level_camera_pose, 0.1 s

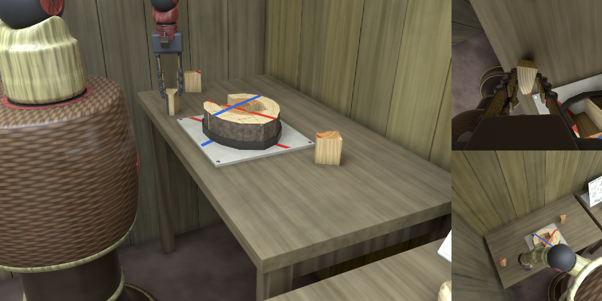R -178 419 1283, 0 100 0, 100 0 10, 37. Base. Camera 497, -1 44 90, 100 1 0
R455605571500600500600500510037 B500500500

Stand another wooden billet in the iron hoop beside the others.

R456601571500600500600500509032
